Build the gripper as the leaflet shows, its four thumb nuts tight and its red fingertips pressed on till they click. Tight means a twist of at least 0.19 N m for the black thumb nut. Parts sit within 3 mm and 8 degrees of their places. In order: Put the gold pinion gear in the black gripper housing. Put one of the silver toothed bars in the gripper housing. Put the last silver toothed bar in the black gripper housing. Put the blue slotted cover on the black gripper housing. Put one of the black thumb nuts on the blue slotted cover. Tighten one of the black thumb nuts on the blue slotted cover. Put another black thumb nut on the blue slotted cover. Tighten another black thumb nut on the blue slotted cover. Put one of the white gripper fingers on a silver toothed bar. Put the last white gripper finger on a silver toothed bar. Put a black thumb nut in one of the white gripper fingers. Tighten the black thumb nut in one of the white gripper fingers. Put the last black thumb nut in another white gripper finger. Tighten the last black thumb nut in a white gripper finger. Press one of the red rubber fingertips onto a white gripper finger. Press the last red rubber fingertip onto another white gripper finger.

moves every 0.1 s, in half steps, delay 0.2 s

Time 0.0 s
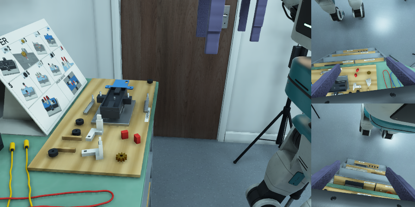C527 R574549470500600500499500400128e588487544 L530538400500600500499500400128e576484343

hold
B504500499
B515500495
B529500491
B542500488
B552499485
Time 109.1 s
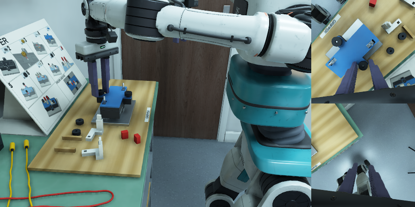C527 R526568521500600500574500567032e575521575 L459598459500600500436500423031e498525395

L500500500500392500500
L500500500500388500500
L500500500500390500500
L500500500500390500500
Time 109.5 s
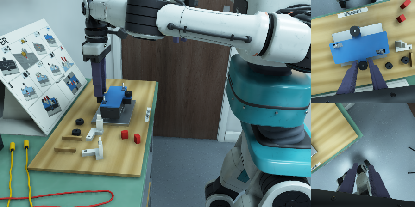C527 R526568521500600500574500567032e575521575 L459597459500600500498500400031e498524395

L500500500500388500500
L500500500501388502500e502486499
L500500500501390502500
L500500500502390499500
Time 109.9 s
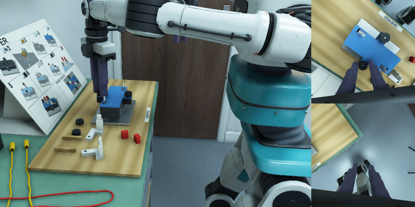C527 R526568521500600500574500567032e575521575 L459598459500600500574500433031e498523396

L500500500502388499500
L497500499500388500500
L500500500500390500500
L500500500501390502500
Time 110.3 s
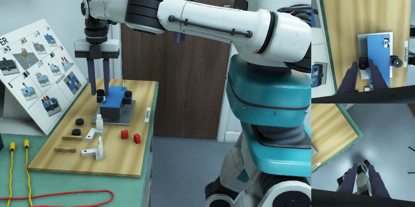C527 R526568521500600500574500567032e575521575 L459598459500600500599500513031e499521396

L500500500501390502500
L500500500500390500500
L500500500500388500500e504484509
L500500500500388500500
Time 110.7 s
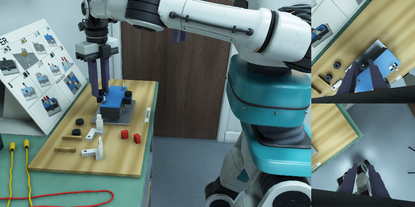C527 R526568521500600500574500567032e575521575 L459598459500600500556500583031e499520396

L500498500500390500500
L500500500500390500500
L500500500500390500500
L500500500500396500469
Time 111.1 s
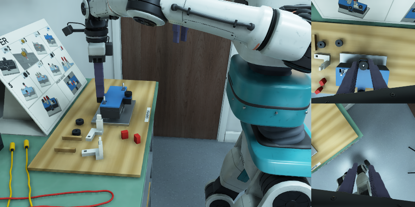C527 R526568521500600500574500567032e575521575 L459597459500600500474500597031e500517398

L500500500500436500500
L500500500500480500500
hold
L500500500500500500500
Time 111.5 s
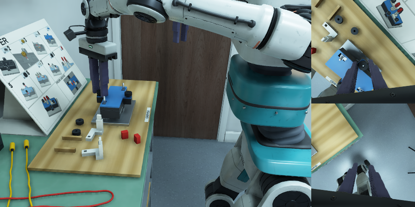C527 R526568521500600500574500567032e575521575 L459598459500600500424500565031e500515398

hold
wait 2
L500500500500538500500
L500500500500576500500
L500500500500588500500
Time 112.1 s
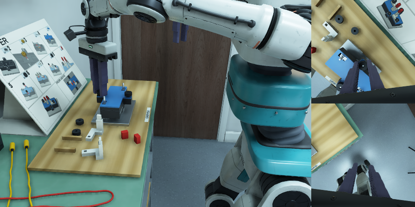C527 R526568521500600500574500567032e575521575 L459598459500600500424500564023e500515398

L500500500500588500500
L502500499500588500500
L502500499500588500500
L502500499500588500500
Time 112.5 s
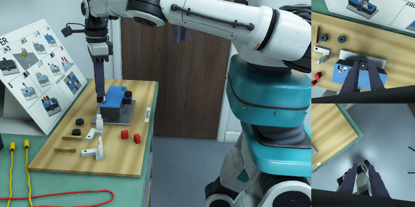C527 R526568521500600500574500567032e575521575 L459598459500600500476500597023e500517398

L502500499500588500500
L502500499499590498500
L502500499499588498500
L502500499498588501500
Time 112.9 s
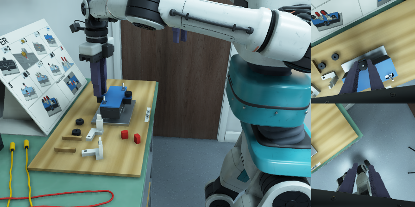C527 R526568522500600500574500567032e575521575 L459598459500600501543500590023e499519397

L502498499500588500500
L501498497500588500500
L501498497500588500500
L501498497499588498500e501500502
